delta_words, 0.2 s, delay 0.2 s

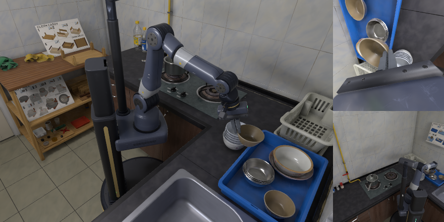R 309 592 684, 36 93 -10, -89 38 26, 3. Base. Camera 818, 1 59 81, 100 -2 0

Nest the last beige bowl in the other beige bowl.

R right 32 down 35 near 99 cw 13 close 3 B500500500
